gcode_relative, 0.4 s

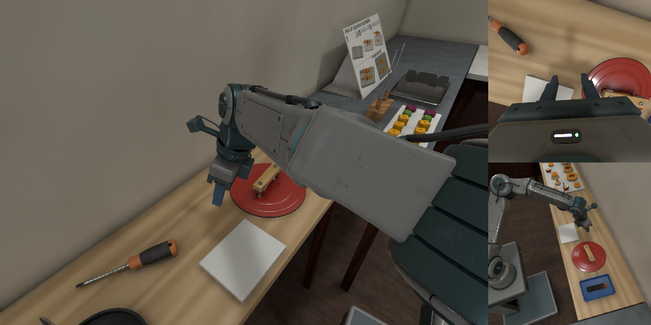R 613 86 93, 23 8 -97, 26 -97 -2, 45. Base. Camera 341 392 507, 44 -64 -63, -83 -55 -2

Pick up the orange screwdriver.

G91 G1 X27.2 Y88.6 Z-4.7 A11.7 B-29.9 C26.3 S44.6
